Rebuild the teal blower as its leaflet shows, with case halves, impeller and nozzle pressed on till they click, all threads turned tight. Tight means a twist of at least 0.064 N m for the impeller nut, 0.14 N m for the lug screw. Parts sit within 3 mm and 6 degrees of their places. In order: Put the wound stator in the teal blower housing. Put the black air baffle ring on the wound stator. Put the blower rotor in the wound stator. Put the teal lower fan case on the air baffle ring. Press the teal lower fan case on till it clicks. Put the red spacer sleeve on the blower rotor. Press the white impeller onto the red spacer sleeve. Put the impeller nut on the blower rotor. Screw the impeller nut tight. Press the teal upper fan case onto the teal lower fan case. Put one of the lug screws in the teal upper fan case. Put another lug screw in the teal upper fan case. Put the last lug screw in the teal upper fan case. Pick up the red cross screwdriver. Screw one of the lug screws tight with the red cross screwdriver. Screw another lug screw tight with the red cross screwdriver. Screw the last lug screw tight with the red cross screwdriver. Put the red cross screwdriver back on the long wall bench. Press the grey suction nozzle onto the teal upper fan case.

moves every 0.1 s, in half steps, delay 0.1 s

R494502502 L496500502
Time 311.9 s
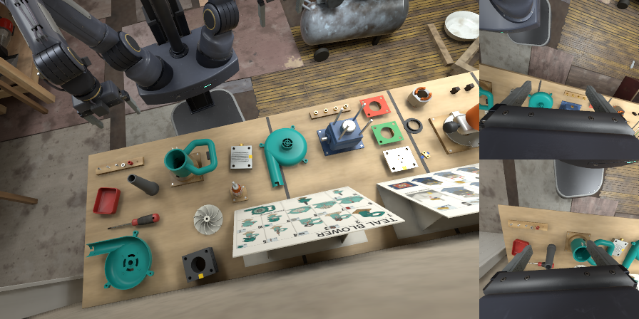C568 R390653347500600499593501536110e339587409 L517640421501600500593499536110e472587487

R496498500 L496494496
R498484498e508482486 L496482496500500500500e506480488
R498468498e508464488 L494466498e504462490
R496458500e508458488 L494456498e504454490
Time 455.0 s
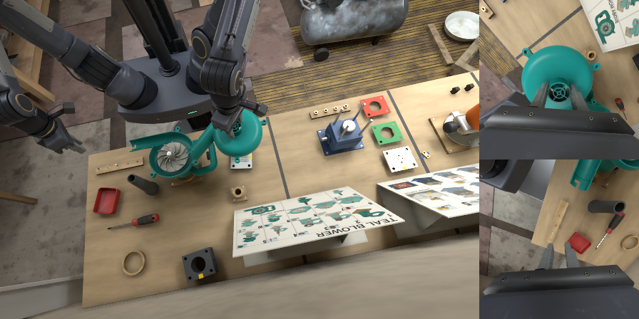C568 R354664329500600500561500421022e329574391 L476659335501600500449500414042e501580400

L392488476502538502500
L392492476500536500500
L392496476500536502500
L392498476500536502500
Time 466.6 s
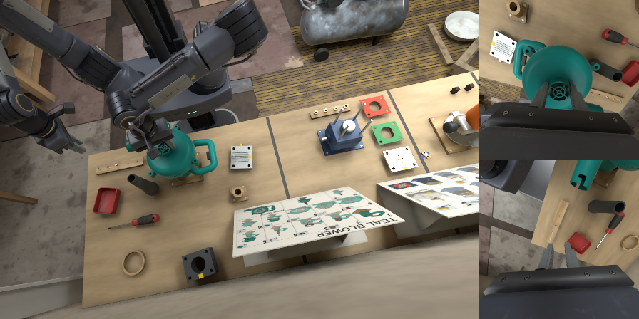C568 R354664329500600500561500421022e329574391 L422670326500600499408500462041e488596356

L498506496500512500500
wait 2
L496506498500502500500
L496506498500498500500
hold
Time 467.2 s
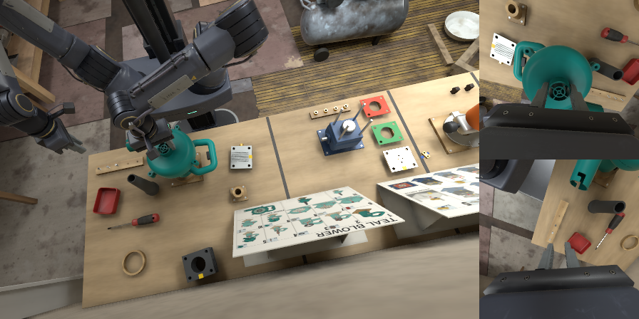C568 R354664329500600500561500421022e329574391 L422670326500600499407500464041e488596356

hold
L498506496502498500500
L498506496502496500500
hold
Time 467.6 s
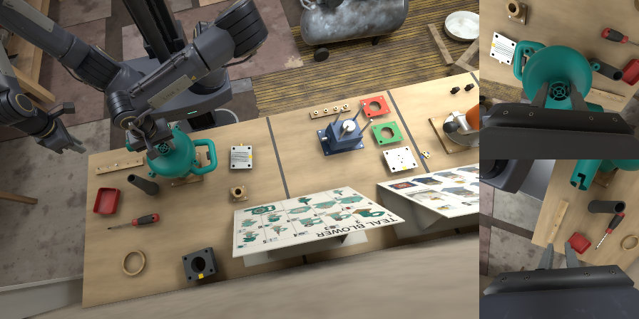C568 R354664329500600500561500421022e329574391 L422670326500600499407500463041e488596356

hold
L498506496500500500500
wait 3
L498506498500502500500
hold
hold
L498506496500500500510
L498506496500500500509
hold
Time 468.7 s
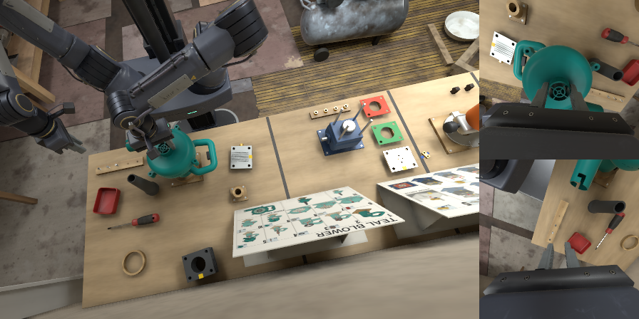C568 R354664329500600500561500421022e329574391 L422670326500600499407500463041e488596356

hold
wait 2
L496502496
L496506496
L498510496
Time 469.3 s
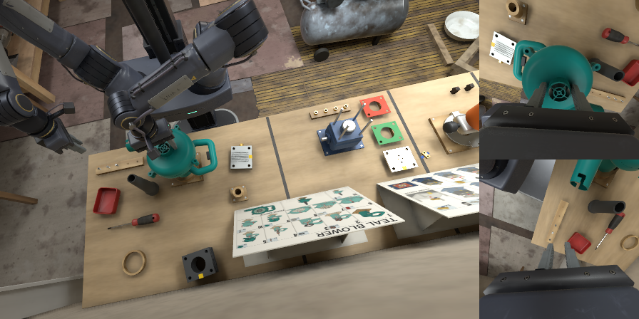C568 R354664329500600500561500421022e329574391 L422670326500600499407500463050e488596356

L498512496
L498516496
L498520496
L498524496
L498528496
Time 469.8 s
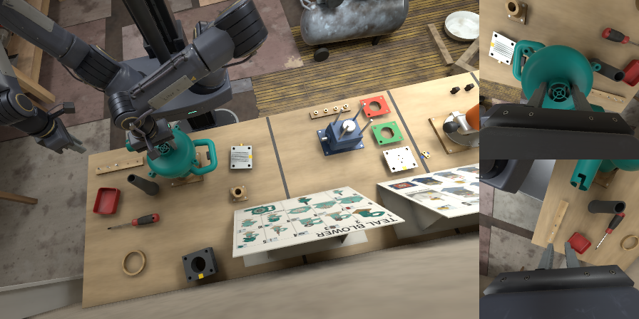C568 R354664329500600500561500421022e329574391 L422671326500600499407500463050e488596355

L498532496
L498536496
L498538496
L498540496
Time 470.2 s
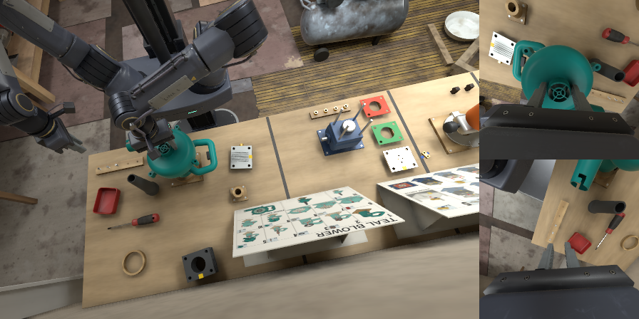C568 R354664329500600500561500421022e329574390 L422671326500600499407500463050e488596355

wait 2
L498528496
L498516496
L498504496
L498496496500500502460
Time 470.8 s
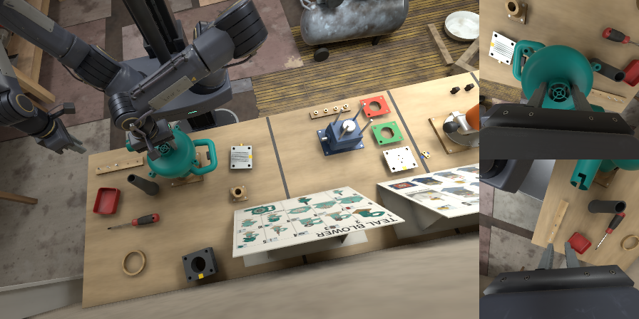C568 R354664329500600500561500421022e329574390 L422671326500600499407500463050e488596355

L496494496500500502460
L496496498500500500460
hold
L496500496500502500490
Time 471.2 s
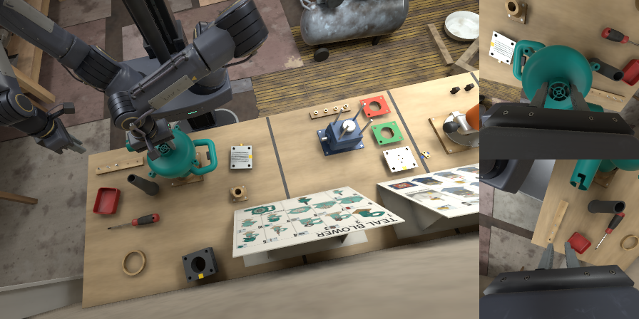C568 R354664329500600500561500421022e329574391 L422670326500600499407500463042e488596356

L496500496500502500490
L496500496500500500490
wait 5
L496498496
hold
L496496496
hold
hold
L496496496500500500513
hold
hold
hold
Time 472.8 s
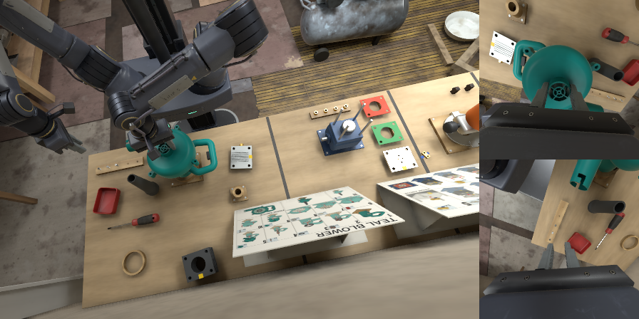C568 R354664329500600500561500421022e329574391 L422670326500600499407500463042e488596356

hold
L500504496
hold
hold
hold
